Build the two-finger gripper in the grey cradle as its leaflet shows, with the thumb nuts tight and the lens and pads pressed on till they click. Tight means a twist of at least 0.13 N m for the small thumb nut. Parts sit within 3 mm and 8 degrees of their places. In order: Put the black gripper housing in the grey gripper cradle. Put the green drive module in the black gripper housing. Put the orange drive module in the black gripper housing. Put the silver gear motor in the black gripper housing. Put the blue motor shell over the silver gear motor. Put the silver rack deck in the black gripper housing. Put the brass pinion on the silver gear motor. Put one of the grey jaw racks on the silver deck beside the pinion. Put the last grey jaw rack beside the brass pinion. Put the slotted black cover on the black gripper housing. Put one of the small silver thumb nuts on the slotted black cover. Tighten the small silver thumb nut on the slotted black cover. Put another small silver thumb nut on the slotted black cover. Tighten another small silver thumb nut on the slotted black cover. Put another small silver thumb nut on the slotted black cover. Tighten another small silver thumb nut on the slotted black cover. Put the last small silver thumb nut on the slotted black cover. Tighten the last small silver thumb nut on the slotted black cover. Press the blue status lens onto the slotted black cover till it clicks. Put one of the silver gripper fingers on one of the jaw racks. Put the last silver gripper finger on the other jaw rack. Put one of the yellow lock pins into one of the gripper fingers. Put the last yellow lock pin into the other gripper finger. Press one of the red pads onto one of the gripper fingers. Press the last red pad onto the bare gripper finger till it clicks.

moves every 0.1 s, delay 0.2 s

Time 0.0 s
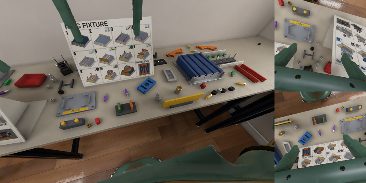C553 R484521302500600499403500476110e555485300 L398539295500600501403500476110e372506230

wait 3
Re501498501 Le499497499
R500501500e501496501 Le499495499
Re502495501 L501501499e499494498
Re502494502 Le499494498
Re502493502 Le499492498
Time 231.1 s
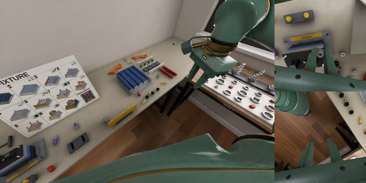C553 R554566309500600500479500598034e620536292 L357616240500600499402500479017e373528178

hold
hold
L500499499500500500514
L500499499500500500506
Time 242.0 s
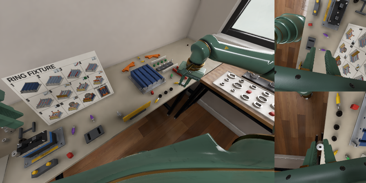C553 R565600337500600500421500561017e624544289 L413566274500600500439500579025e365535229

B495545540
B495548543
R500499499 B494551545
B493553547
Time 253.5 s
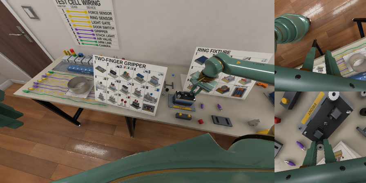C553 R587616333500600500445500583017e629543276 L413566274500600500439500579025e363535226

R500499500500547500514
R500499500500509500506
R500499499500467500500
R500500499500448500500
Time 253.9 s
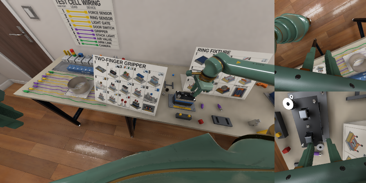C553 R587616333500600499511501599027e629543276 L413566274500600500439500579025e363535226

R500500500500445500500
R500500500500445500500
R500500500500445500500
R500499500499445500500
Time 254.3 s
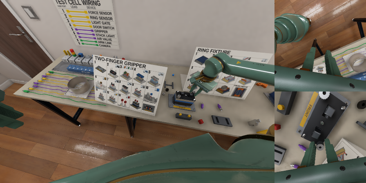C553 R587616333500600500440500580023e629543276 L413566274500600500439500579025e363535226

R500499499499449500500
R500500499500468500500
hold
hold
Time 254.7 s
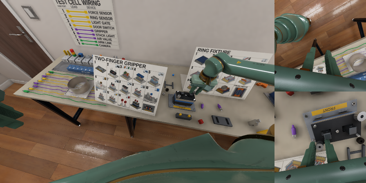C553 R587616333500600500401500516023e629543276 L413566274500600500439500579025e363535226

hold
R500500500500523500489
R500500500500546500500
R499499500500555500500
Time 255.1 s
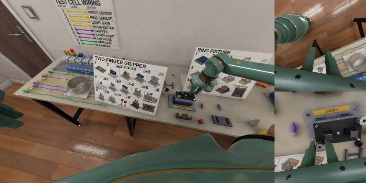C553 R587616333500600500401500517022e629543276 L413566274500600500439500579025e363535226

R499499500500555500500
R499499500501555500500
R500499500501555500500
R500499500501555500500
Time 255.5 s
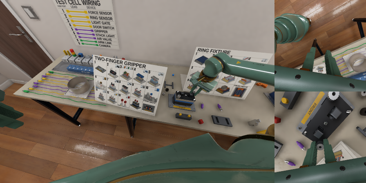C553 R587616333500600500445500583017e629544276 L413566274500600500439500579025e363535226

R500499500501547500515
R500499499500509500506
R500499499500467500500
R500500500500448500500
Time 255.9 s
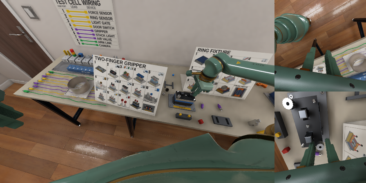C553 R587616333500600500511500599032e629544276 L413566274500600500439500579025e363535226

R500500500500445500500
R500500500499445500500
R500500499499445500500
R500500499500445500500
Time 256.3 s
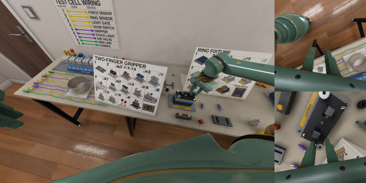C553 R587616333500600500440500580023e629544276 L413566274500600500439500579025e363535226

R500499500500453500489
R500499500500492500500
R499499500500533500500
R499499500500551500500
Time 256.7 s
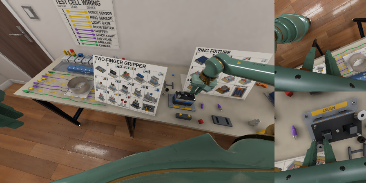C553 R587616333500600500403500523017e629544276 L413566274500600500439500579025e363535227

R500499500500555500500
R500499500501555500500
R500499500501555500500
R500499500501555500500
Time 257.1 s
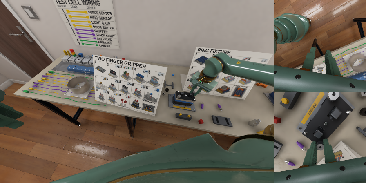C553 R587616333500600500445500584017e629544276 L413566274500600500439500579025e363535226

R500499500500548500514
R500499500500508500506
R500499499500467500500
R500500499500449500500
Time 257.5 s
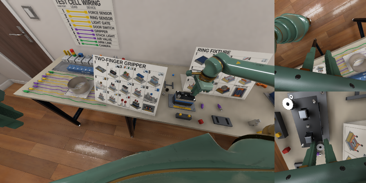C553 R587616333500600500512500599031e629545276 L413566274500600500439500579025e363535226

R500500500500445500500
R500500500500445500500
R500500499499445500500
R500499499499445500500e501496500
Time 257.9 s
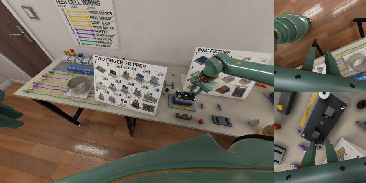C553 R587616333500600500440500580023e629544276 L413566274500600500439500579025e363535226

R500499500500453500490
R500499501500491500500
R499500500500533500500
R499500500500552500500
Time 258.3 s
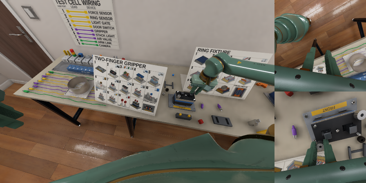C553 R587616333500600500403500523017e629543276 L413566274500600500439500579025e363535227

R499500500501555500495
R500500500501555500500
R500500500500555500500
R500500500500555500500
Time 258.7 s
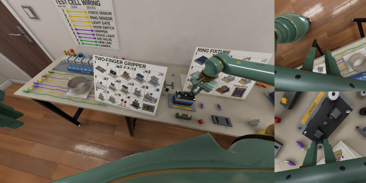C553 R587616333500600500445500584017e629544276 L413566274500600500439500579025e363535226

R500500500501547500514
R500500499501509500506
R500500499500467500500
R500500500499448500500
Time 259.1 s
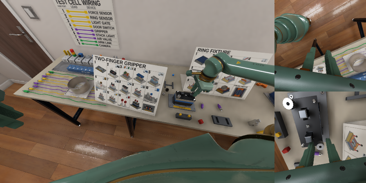C553 R587616333500600500511500599031e629544276 L413566274500600500439500579025e363535226

R500500500499445500500
R500500500500445500500
R500499500500445500500
R500499499500445500500
